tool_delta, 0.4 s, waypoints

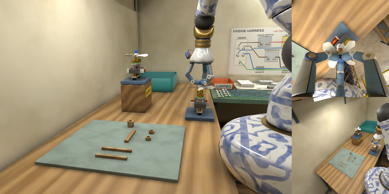R 219 159 844, -1 100 1, 100 1 -5, 9, tips 0 -12 131, 11 6 131, -11 6 131. Base. Camera 290, 0 24 97, 100 1 0

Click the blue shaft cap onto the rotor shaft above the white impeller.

R500499499500500500491t500511493i484492488m515491487
